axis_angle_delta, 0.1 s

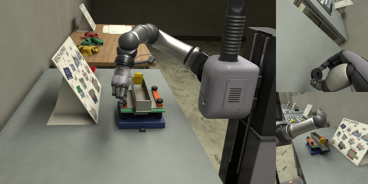R 428 78 155, 0 0 -100, 35 94 0, 11, tips 12 22 104, 13 55 105, 6 38 52, -8 36 47. Base. Camera 476 885 522, -11 -92 -38, -99 10 4

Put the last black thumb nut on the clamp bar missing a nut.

position: -0.2 -2.1 0.1; rotation: 0.01 0.00 1.00 12.2; gripper: 0.0; thumb: 0.1 1.2 -0.3; index: 0.2 -1.3 -0.4; middle: 0.0 0.0 0.1; ring: 0.0 0.0 0.0
base: 0.0 0.0 0.0
